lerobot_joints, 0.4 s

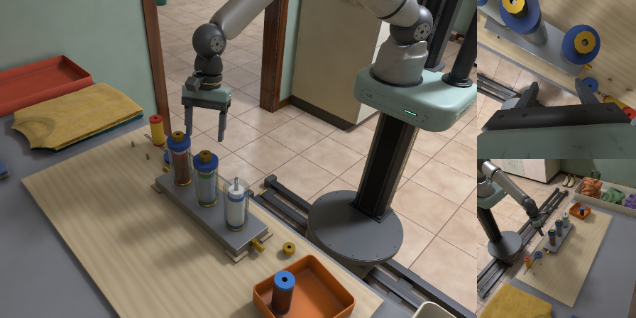R joints 29 52 21 72 -8 49 -45, 701 -162 149, 21 12 -97, 54 -84 1, 72. Torso joints 580. Base. Camera 1174 450 688, -54 -56 -63, -73 69 1
{"j1.pos": 28.9, "j2.pos": 52.0, "j3.pos": 21.0, "j4.pos": 71.7, "j5.pos": -8.2, "j6.pos": 48.6, "j7.pos": -45.0, "grip.pos": 66, "t1.pos": 579.6, "forward.pos": 0.0, "left.pos": 0.0, "turn_left.pos": 0.0}

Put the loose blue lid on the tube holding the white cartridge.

{"j1.pos": 31.1, "j2.pos": 65.8, "j3.pos": 20.3, "j4.pos": 50.6, "j5.pos": -10.8, "j6.pos": 59.8, "j7.pos": -56.3, "grip.pos": 66, "t1.pos": 579.6, "forward.pos": 0.0, "left.pos": -0.2, "turn_left.pos": 0.0}
